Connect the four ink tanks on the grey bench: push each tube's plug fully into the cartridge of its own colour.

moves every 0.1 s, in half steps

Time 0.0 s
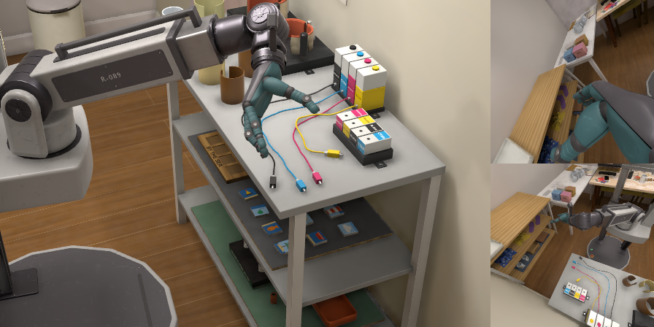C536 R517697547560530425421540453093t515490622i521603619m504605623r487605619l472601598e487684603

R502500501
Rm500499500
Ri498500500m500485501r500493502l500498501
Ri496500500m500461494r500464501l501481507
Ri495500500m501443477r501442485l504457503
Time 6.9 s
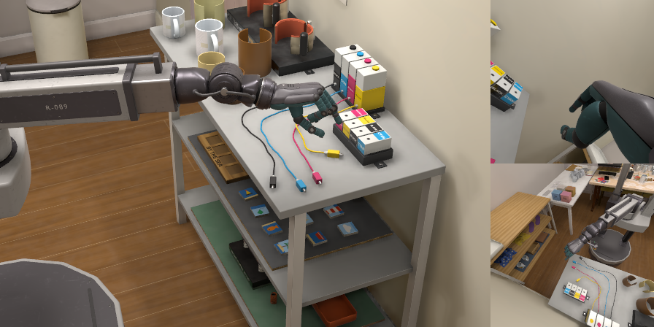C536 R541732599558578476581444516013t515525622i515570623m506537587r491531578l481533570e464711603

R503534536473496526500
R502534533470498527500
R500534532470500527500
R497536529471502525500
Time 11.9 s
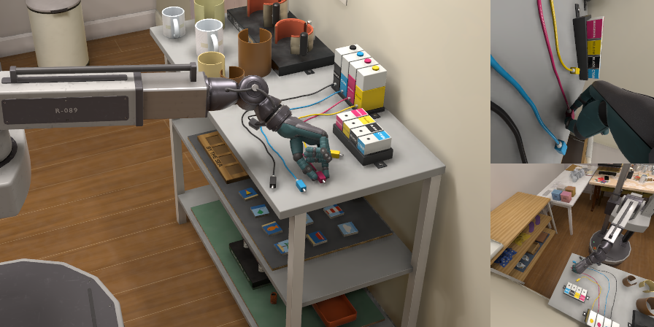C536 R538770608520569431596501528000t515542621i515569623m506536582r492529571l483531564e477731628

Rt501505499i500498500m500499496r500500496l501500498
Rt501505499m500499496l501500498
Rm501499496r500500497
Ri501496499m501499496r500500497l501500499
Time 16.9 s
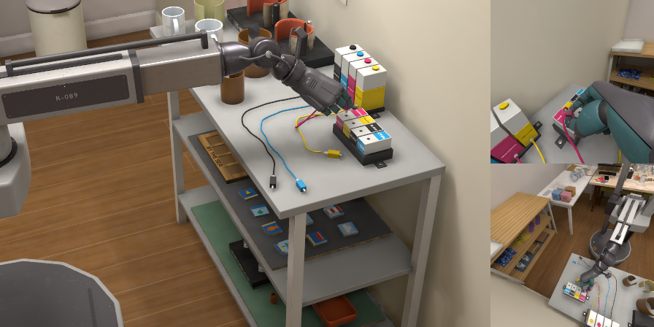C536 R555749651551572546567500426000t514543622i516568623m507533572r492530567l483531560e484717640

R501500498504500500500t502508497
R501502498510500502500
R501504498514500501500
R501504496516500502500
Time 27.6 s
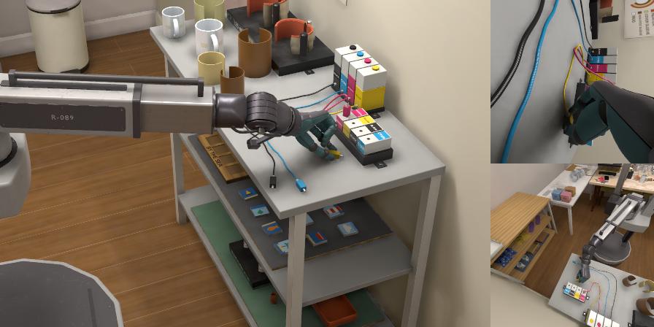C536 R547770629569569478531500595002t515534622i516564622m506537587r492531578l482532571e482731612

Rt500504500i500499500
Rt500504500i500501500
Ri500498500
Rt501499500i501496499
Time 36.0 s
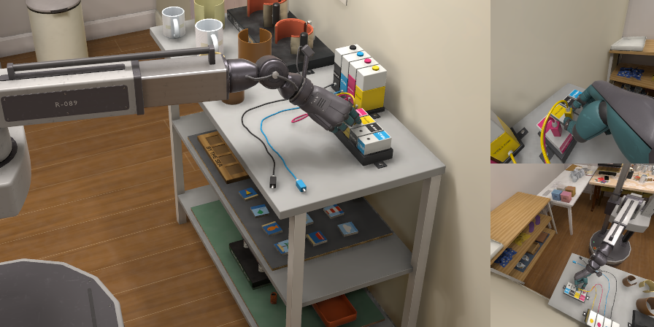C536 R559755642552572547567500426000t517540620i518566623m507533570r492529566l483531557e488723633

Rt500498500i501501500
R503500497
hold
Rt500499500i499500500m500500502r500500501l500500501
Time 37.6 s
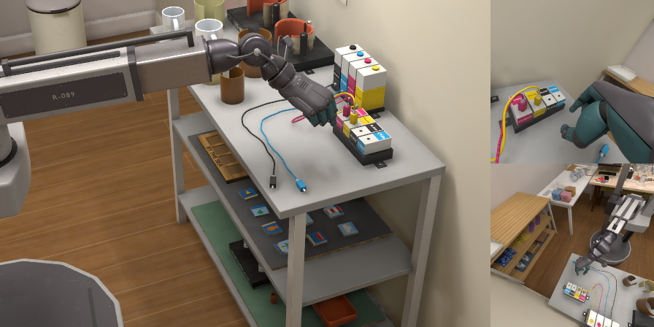C536 R542747629530593521580488441012t515526622i515570623m507536586r492531576l482532567e478708628

R458500470466488516500r500500501l500500504
R458504470466488516500
R459506473467486517500
R461510474467486517500
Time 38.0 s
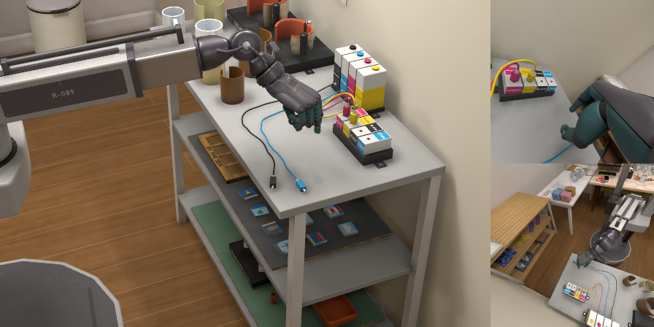C536 R532748621516599496588484454012t515526622i515570623m507536587r492531578l482532570e473707628

R461512474466486516500
R462514476466486516500
R466516478466486516500
R469518479466486516500
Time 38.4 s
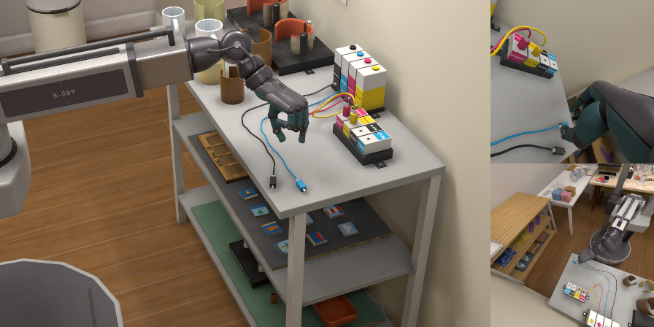C536 R524750616507597476593485466012t515526622i515570623m507536587r492531578l482532570e469709630

R471520482466486516500
R472524485466486516500
R475526486466488515500
R481528488468488515500
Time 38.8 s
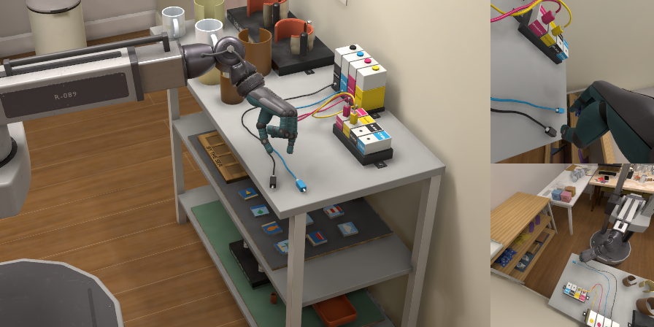C536 R517755611499587450597490480012t515526622i515570623m507536587r492531578l482532570e465715633

R486530492467486517500
R491530496468488515500
R494526498473490513500
R498518499482492508500
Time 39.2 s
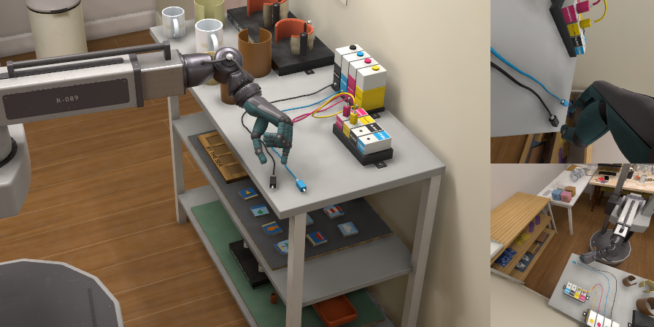C536 R514760609495573432599498490012t515526622i515570623m507536587r492531578l482532570e464722637

R500512500489494506500
R500506500
hold
hold
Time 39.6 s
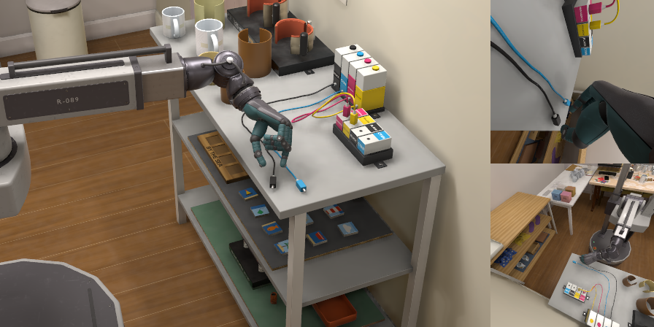C536 R514762609495569428600500493012t515526622i515570623m507536587r492531578l482532570e464724638

hold
R502508490
R504518480t500502500i500501500
R503532477i500498500
R503538482t500502500
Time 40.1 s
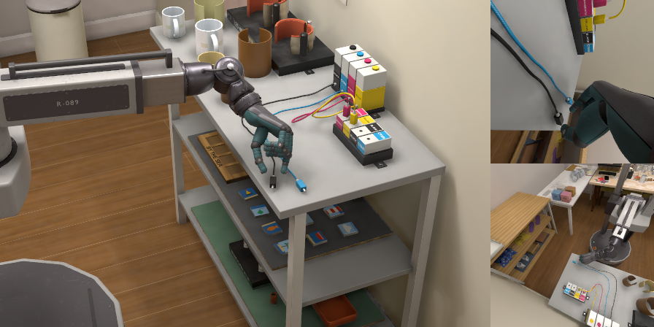C536 R514765606495569428600500493011t515527622i515570623m507536587r492531578l482532570e464727635

R502532490
R501520496t500502500
R500508500t500507498i500495499m500500498r500499497l501500499
Rt499500500i500499500m500501500r500500499l500500501
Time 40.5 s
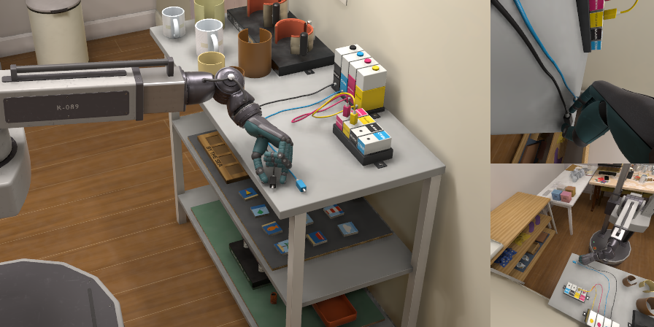C536 R514770605495569428600500493007t515530622i515567623m507536586r492531578l482532570e464731634

R501502498500502500500t500502500i500499500l500501500
Rt501505499i501496500m500499498r500500497l501500498
R503500499500500500500t502512497i502489498m500498496r500499496l502499496
R502500501t502513496i502487497m500498496r500499496l502499496
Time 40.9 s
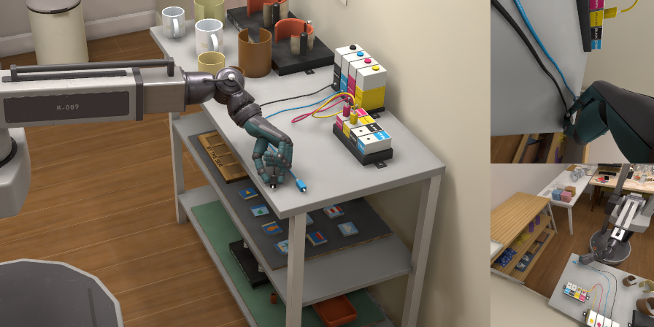C536 R514770605495569428600500492000t515535620i516562622m507535584r492531576l482532568e465731634

Rt501511496i501489497m500498496r500499496l502499496
Rt500506499i500494499m500498496r500499496l501499496
Rm500499496r500499496l501499496
Rt501506498m500499496r500499496l501499496
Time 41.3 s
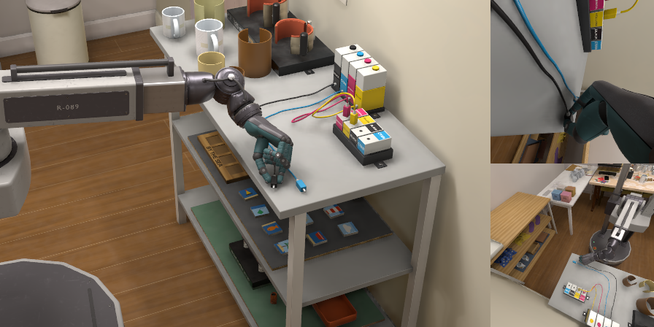C536 R514770605495569428600500492000t515536621i516561622m507533580r492530572l483530563e464731634

Rt501510497i502489497m500499496r500499496
Rt502512497m500499496r500499496l500500498
Ri502489497m500499496r500499496
R501498498t501512496m500499496r500500496l500501499
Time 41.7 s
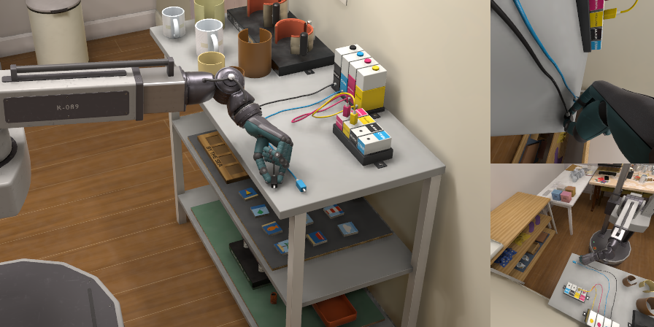C536 R514770605495569428600500492000t515537621i516561622m507532575r492528568l483530559e464731635

R503488499503502499500i501488497m500500497l500501499
R504474500508504497500m500500497r500500497l500501499
R508462501516506491500t502512495i502486496m500501498r500500497
R514456503526510489500t502513495
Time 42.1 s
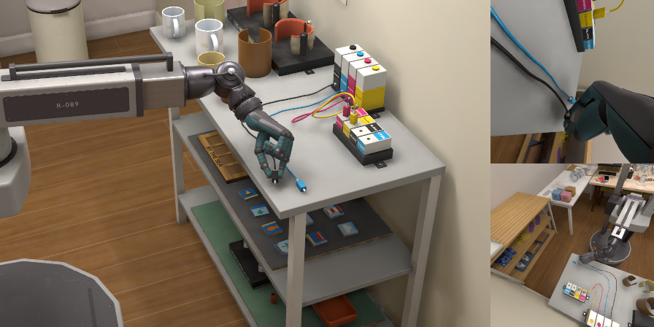C536 R514766605495572431600498490000t515537621i516561622m507532571r492528565l483531557e465726633

R519454505531512487500
R527454508532514485500l501500500
R532458513533514483500t502514494
R535462514533514483500i502486496
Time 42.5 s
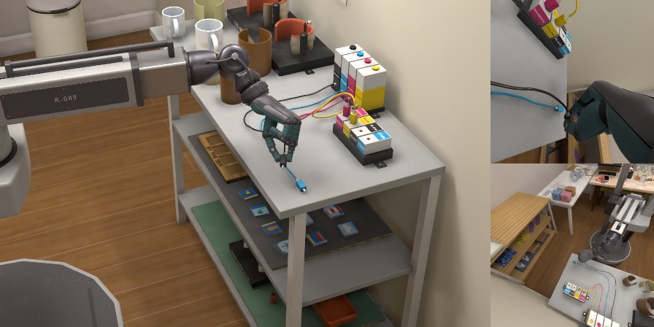C536 R519757607498586449598491480000t515537621i516561622m507533570r492528564l483531556e468716630

R539466515534514484500
R544470520534512485500
R548472521532512485500
R548476521533514483500
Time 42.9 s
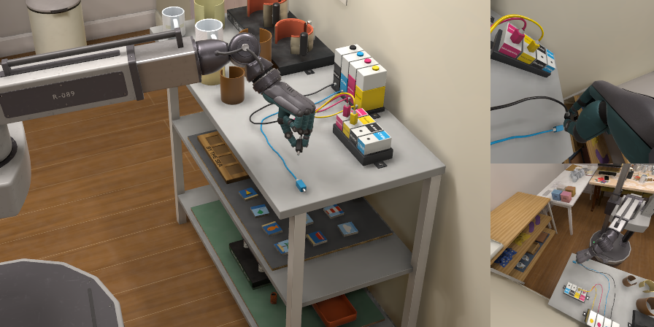C536 R529750613506596474593485467000t515537621i516561622m507533570r492528564l483531556e474708628

R549480522534514484500
R551482524534514484500
R552486525533514483500
R551490524533512483500
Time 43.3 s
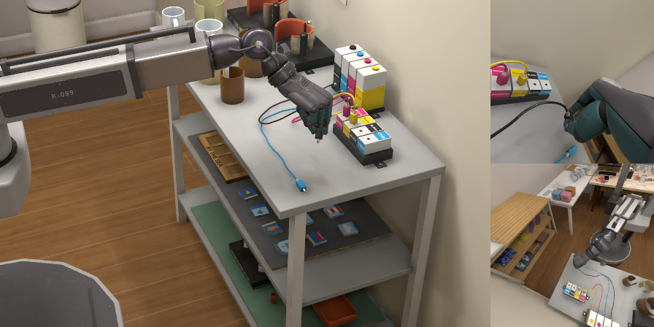C536 R538746618515599494588484455000t515537621i516561622m507533570r492528564l483531556e481705626

R550494526534512485500
R548496525534514485500
R546500525533514483500
R542504523533514483500
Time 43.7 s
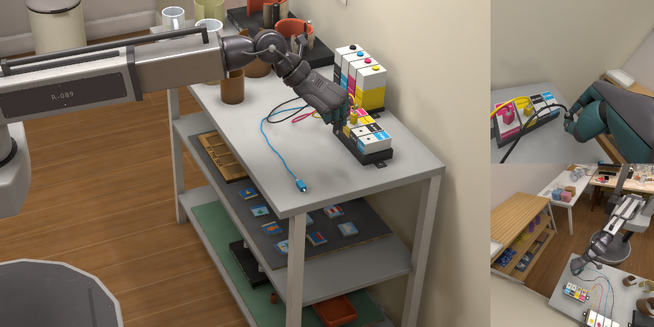C536 R550745625528594518580487442000t515537621i516561622m507533570r492528564l483531556e487706626

R540506524534514484500
R536506523534514484500
R531510521533514483500
R525514518532512485500
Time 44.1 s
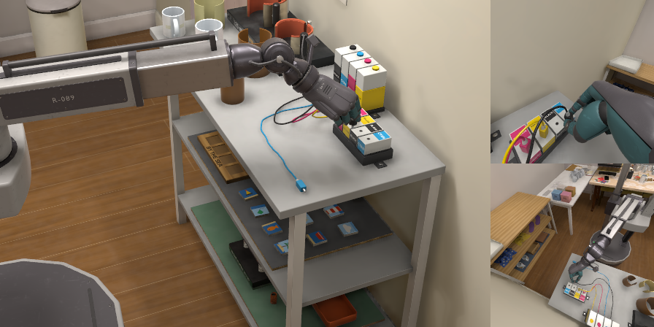C536 R559746630542583536572493431000t515537621i516561622m507533570r492528564l483531556e491711626

R519514516529510486500
R513512511524510488500
R508510507514506493500
R505506504506502496500
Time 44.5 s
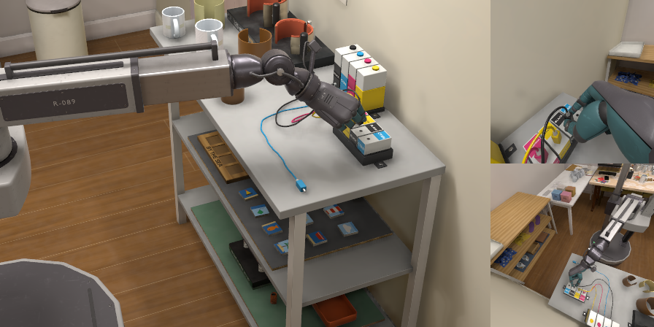C536 R562748633551573546567499426000t515537621i516561622m507533570r492528564l483531556e491716626

R501504503503500499500
R500502500t503515494
hold
hold
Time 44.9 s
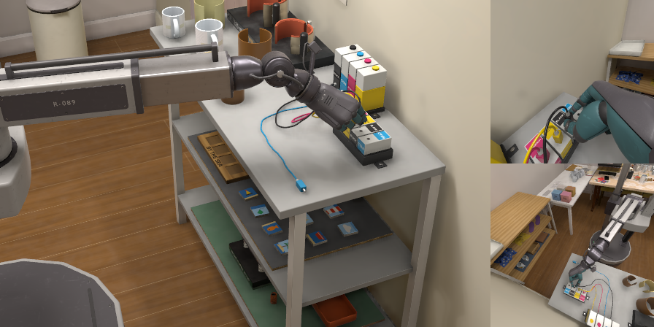C536 R562748634552572547567500426000t515538621i516561622m507533570r492528564l483531556e491717626

R503502499508502512500
R505504498516502519500
R507506498513500516500
R504508500
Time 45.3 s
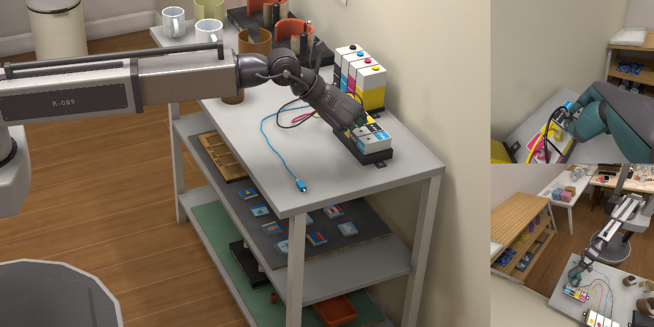C536 R563749633546572551566510426000t515538621i516561622m507533570r492528564l483531556e494715624

R503508499
R503508499
R503508499
R502506501
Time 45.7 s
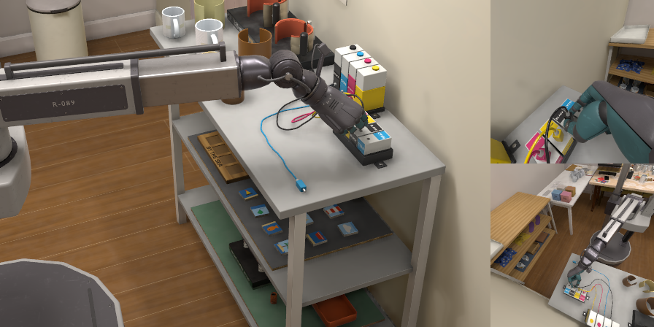C536 R563751634545572552566512426000t515538621i516561622m507533570r492528564l483531556e495716624

R500504500
hold
hold
hold
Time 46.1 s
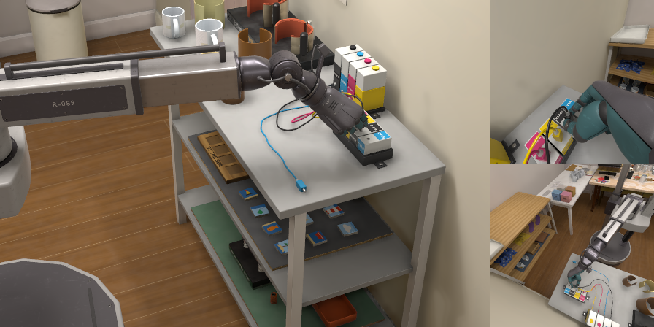C536 R563751633545572552566512426000t515538621i516561622m507533570r492528564l483531556e495716623

R502508501t503522490i504478493r499501499l501500501
R501512503t504526486i505473490
R501514503t503527486i504472489
R501516503l500500501
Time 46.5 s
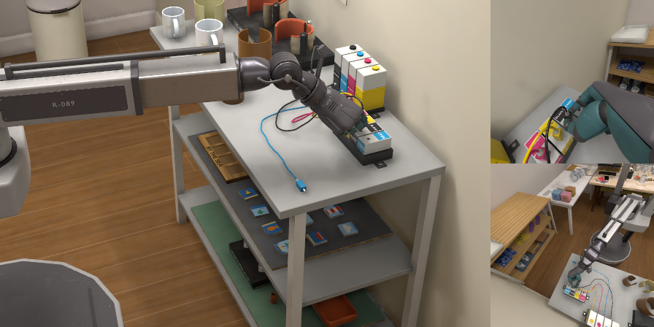C536 R563752634545572552567512426000t516538621i517561622m507533570r492529564l483531556e495717624

R501522503t504527486
R501526503
R500528504t502525487i504471488
R500524504
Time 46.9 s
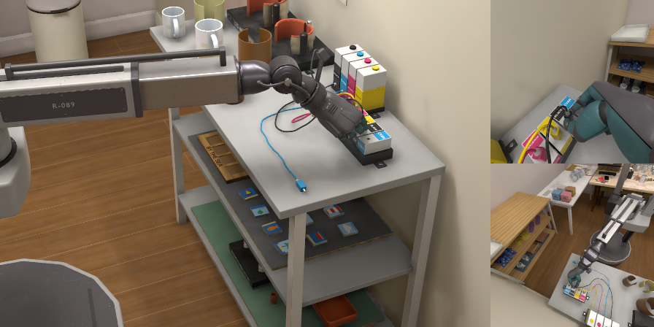C536 R563754633546572552567511426000t516539621i517561622m507533570r492529564l482531557e495719624

R500520504
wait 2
R503514503t501513495i501485496r500500499
R501510503t499500500i499500500r500500501
R502506501t500499500i500501500r499500500
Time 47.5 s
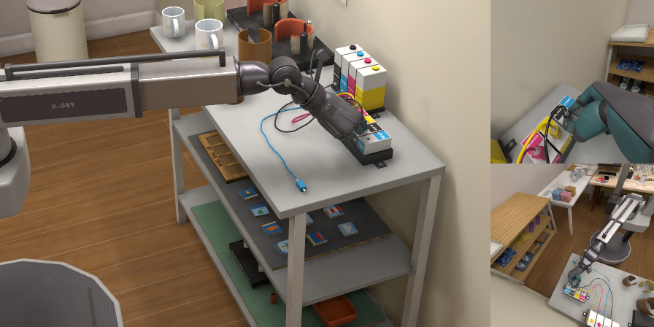C536 R563754633546572552566512426000t517538621i519562622m507533570r492529565l483531557e495719623

R502502501t500501500i500499500r500500499
Rt500501500i500499500r500500499
hold
Rt500497499i499503500
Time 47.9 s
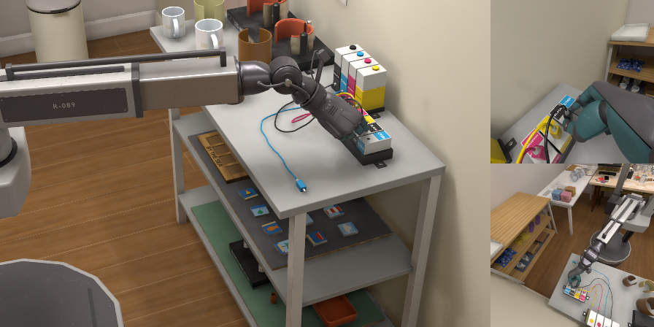C536 R563755633545572552566512426000t516537622i518563623m507533570r492529565l483531557e495719623

Rt500496499i500504500
Rt500496499
Rt500496500i499501500m500501506r500500503l500500502
Rt499497501i498499500m500502511l500501505
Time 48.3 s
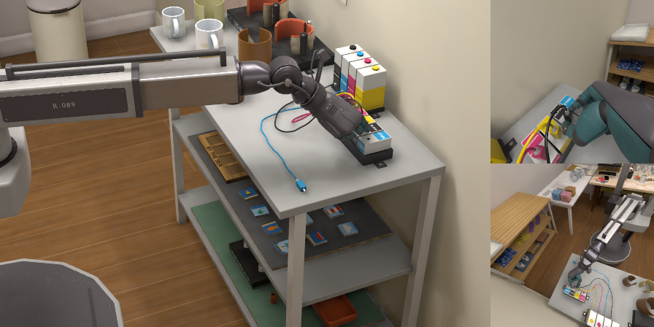C536 R563754634545572552566512426003t516532621i518567623m507533574r492529566l482531558e495719624

R499498497t499497501m500502511r499501509l500499508
R493490491i498499500m499502509l500501509
R486480481500498500500m499502506r500501506l500501504
R479476477491494501500r500501503l500501502
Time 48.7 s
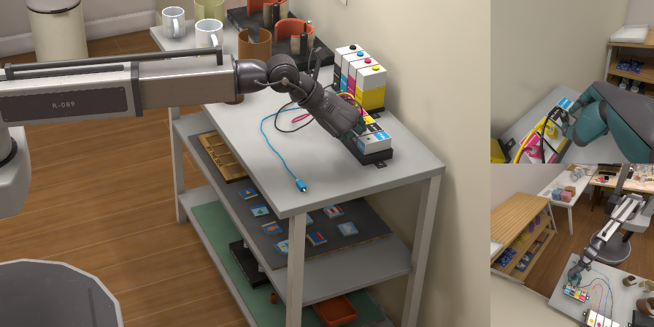C536 R561752631544573552567512427006t516530622i515566623m506536585r492530575l482531566e493717622

R477478476481488503500m500501502r500501503l500501502
R478482479474484505500l500501505
R478484479470480505500r500501502
R476488480467480506500m500500501l500501502
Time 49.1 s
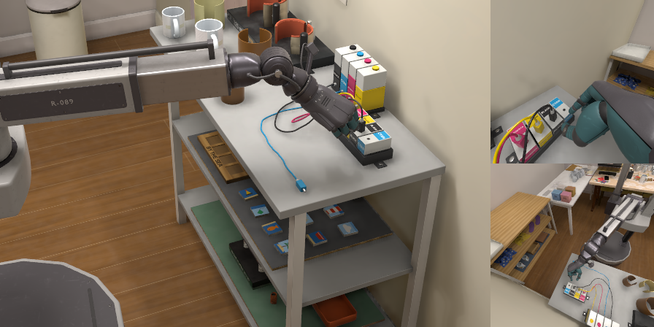C536 R555748626536584542576500434006t516530622i515566623m506536586r491531578l482532570e490712619

R476490480467480506500t500498500i500502500l500500501
R476490480467480506500t500495500i500504500
R474492479468480505500
R472496478468480505500
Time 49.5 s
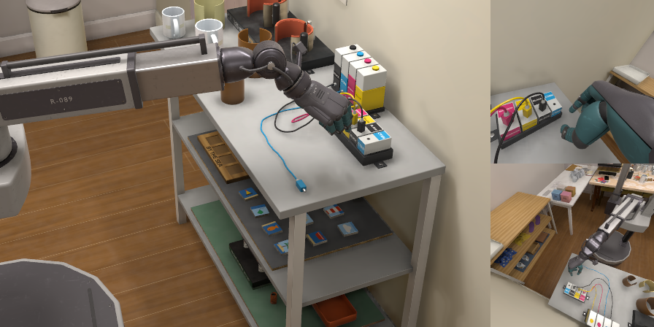C536 R550747622528592527583491445012t515526622i515569623m506536587r491531578l482532570e486708618

R471500480467480506500
R473500481467480506500
R473502481467480506500
R471504480467480506500
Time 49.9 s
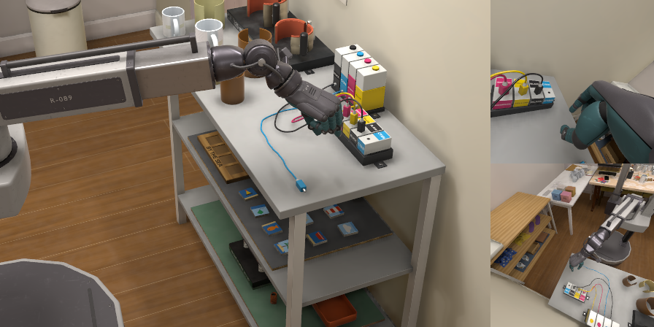C536 R543747616521598506592483464013t515525622i515569623m506536587r491531578l482532570e482707618

R472506483468480505500
R472508483468478505500
R474512483467478506500
R474514483467480506500
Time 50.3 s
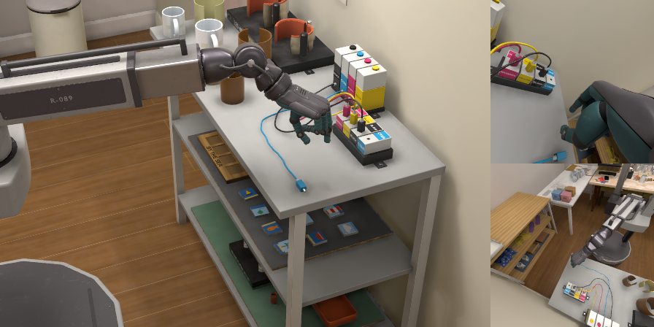C536 R537749612517597485597480483013t515525622i515569623m506536587r491531578l482532570e476709618

R476514484467480506500
R475516486469480507500
R477518487469480507500
R478520489468480505500
